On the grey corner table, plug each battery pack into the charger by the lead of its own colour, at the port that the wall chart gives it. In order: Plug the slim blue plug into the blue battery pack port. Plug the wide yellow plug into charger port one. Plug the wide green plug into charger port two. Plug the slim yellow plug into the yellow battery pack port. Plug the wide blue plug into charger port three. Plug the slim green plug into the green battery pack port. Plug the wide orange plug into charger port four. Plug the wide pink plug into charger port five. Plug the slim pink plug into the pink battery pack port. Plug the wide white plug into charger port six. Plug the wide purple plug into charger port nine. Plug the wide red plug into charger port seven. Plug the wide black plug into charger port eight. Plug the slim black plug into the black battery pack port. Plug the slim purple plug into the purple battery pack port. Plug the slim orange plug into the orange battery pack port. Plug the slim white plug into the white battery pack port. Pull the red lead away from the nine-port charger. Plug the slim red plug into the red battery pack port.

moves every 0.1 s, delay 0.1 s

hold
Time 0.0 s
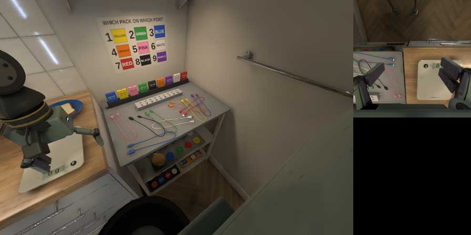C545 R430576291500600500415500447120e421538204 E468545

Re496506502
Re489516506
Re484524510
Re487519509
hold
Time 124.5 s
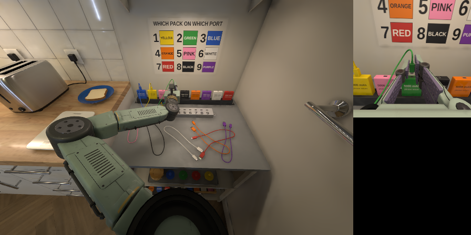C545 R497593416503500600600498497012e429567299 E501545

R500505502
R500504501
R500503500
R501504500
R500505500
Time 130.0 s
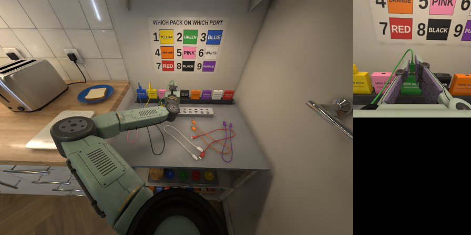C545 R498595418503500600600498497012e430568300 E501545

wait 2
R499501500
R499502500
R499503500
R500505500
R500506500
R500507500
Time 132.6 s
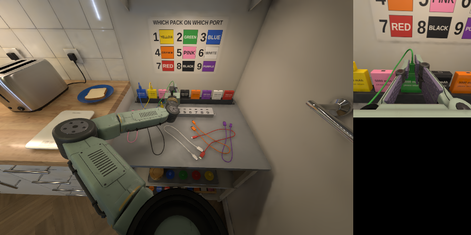C545 R498597417503500600600498497012e430569300 E501545

hold
R500501500
R500503500500501500510
R500504500500501500505
R500503500500500500500
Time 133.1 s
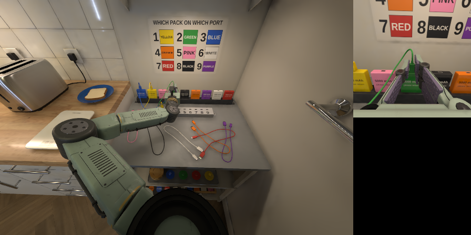C545 R498597418504500600600498496013e430570300 E501545

R500501500
hold
hold
R500499495
R500497487
R500495475
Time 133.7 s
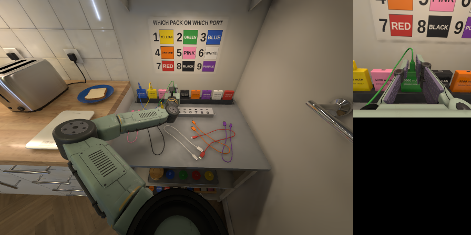C545 R497597416504500600600498496017e429570299 E501545

R501493464499500499506
R504488456493499492500e487480477
R508484453486498484500e489472476
R510483459479495474500e495468481
R510489468474491467500e498474487
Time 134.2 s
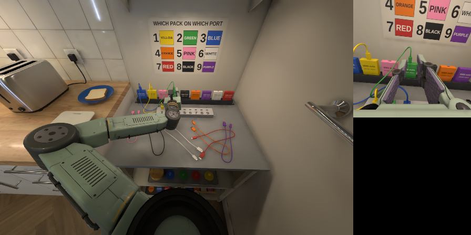C545 R499594398503509600599487498023e424564290 E501545

R512491474472487462500e503479496
R514492475473484462500e505487503
R516495476474479462500e508495513
R516499477475476463500e510503519
R516501478477472465500e513505524
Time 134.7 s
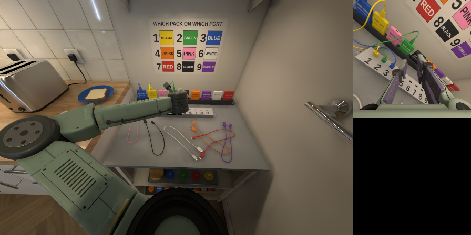C545 R505589384500551586570438537023e425555288 E501545

R516501478478469467500e515504525
R517501478480466469500e517502526
R516501479481463470500e518502525
R516504481482461473500e518502524
R515507482483459475500e518502522
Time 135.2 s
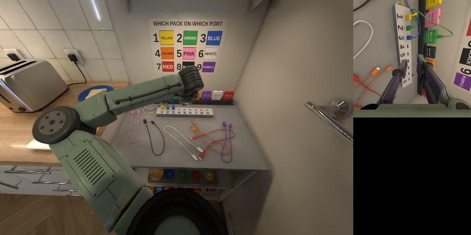C545 R513590372498581558489442581023e434557302 E501545

R515511483484455476500e518503521
R514514485486455479500e516504518
R514518486487454482500
R512521488488454484500
R511522489489452486500e512504512
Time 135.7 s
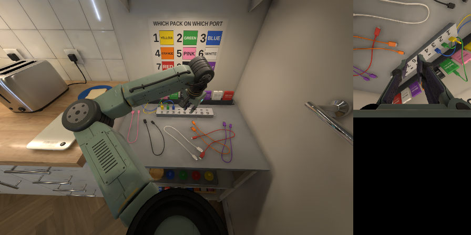C545 R520596364496594534421476557023e441559310 E501545

R510523491490450488500e511490507
R508521493491450490500e509489505
R506520494492451492500e506498505
R503517496494459494500e505503505
R502514498496467496500
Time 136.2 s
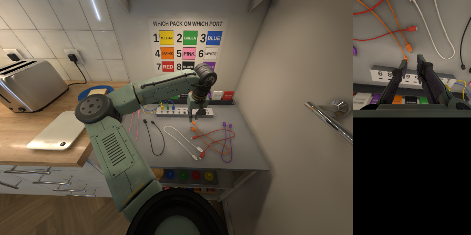C545 R525608359495599512405499469023e446559315 E501545

R501510499497479498500
R500508499498488499500
R500506500500494499500
R500503500
R500501500500500500500
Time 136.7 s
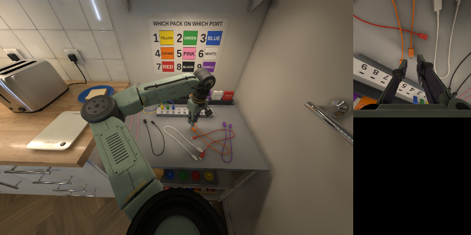C545 R525612359495600507417500444023e447560316 E501545

hold
hold
R503508496
R506515492
R509520490500501500500
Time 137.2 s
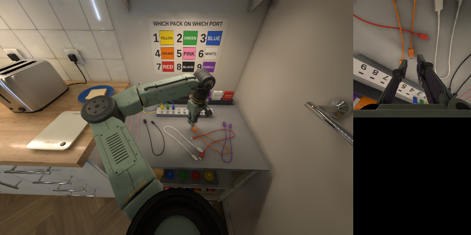C545 R525613359495600507417500444023e447561316 E501545

R508518491
R505516494e500505501
R502514497
R500510500
R500508500
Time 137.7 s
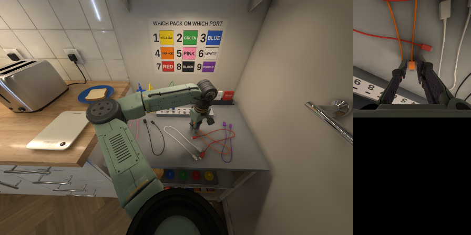C545 R528623355495600507417500445023e447565317 E501545

R500506500
R500504500
R500502500
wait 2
R500502500500500500477
hold
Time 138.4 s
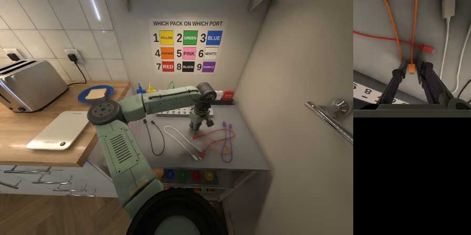C545 R528625355495600507417500445023e447566317 E501545

hold
hold
hold
hold
hold
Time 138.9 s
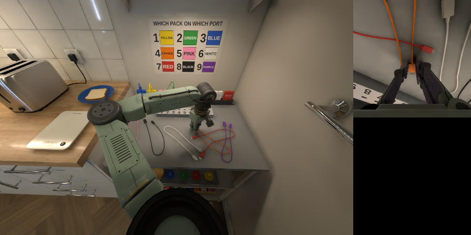C545 R528625355495600507417500445016e447566317 E501545

hold
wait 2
R501496501
R501489501501501500500
R500478501502506500500
R498470501504513501500e498483495
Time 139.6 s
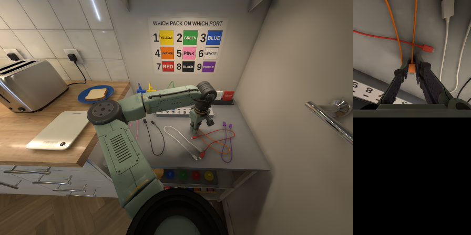C545 R529623355495600508416500445016e447565317 E501545

R496469503509526504500e493481491
R494475505513538506500e490486488
R492480507515544509500e488490486
R491482509515545512500e485491484
R490485510515544515500e486489483
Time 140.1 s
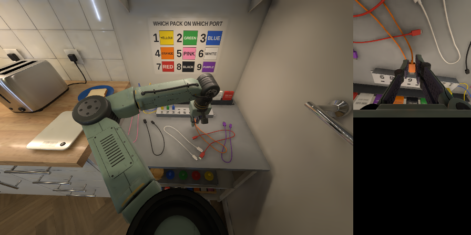C545 R526610357496596527400498492016e443558312 E501545

R488487511516543518500
R487489512516541520500
R487491513516540523500e485491480
R487493514516539525500e486488478
R487494514516538528500e486485477
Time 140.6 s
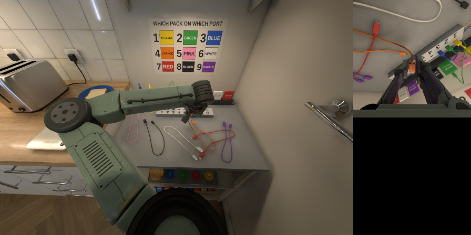C545 R520603364497582557433456560016e434552301 E501545

R486496515516535529500e489486478
R486498516517534532500e490489480
R486499517517532534500e489502485
R487499517517530535500e492500487
R488499517517526536500e493503491
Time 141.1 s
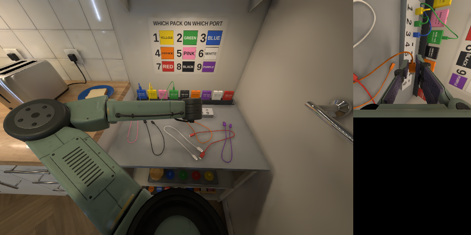C545 R513601371499563578501422563016e430549293 E501545

R488499518518524539500e496500494
R490500518517522540500e497507498
R491502519517519541500e500504503
R492506520518517542500e501511508
R494510520518514542500e505511514
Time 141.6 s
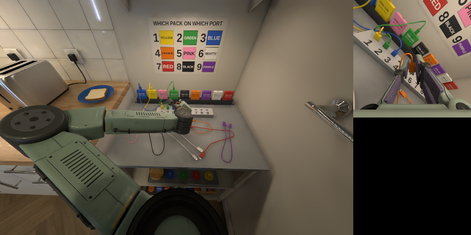C545 R508601380501537593573436524016e428550291 E501545

R496514519518511542500e511506520
R498515518517509540500e517500524
R499513513512505528500
R500512507506502515500
R500508502502500505500
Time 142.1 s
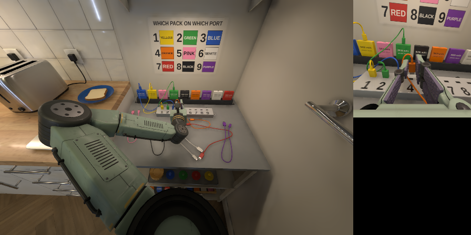C545 R506608390503509600600497497016e434553301 E501545

R500505500
hold
R500501500
hold
hold
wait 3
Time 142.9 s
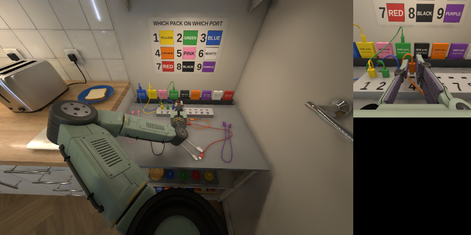C545 R506610390503508600600499497016e435555302 E501545

R501503500
R501506500500501500500
R500507500
R499506500
R500505500
R501506500
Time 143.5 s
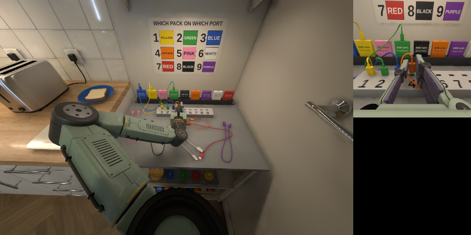C545 R506613390504508600600499496016e434556302 E501545

R500508500
R500511500
R500513500
R500514500
R500513500
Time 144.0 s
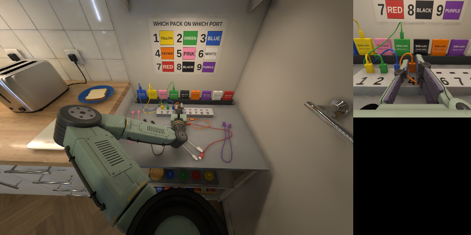C545 R506616390504506600600499496016e434561304 E501545

hold
hold
hold
R499506500
R499502500
R500499500
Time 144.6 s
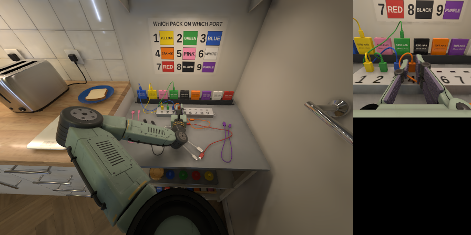C545 R506616390504506600600499496016e434560304 E501545

R500498500
hold
hold
hold
R500498499501500500510
R500498499501500500505
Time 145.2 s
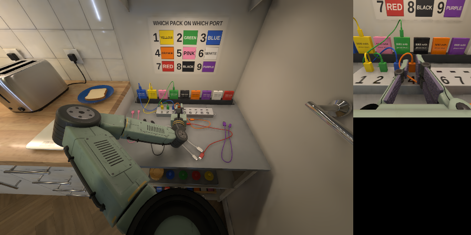C545 R506615390504508600600499496016e434559303 E501545

hold
hold
hold
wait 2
R499500495
R499499489e500495498
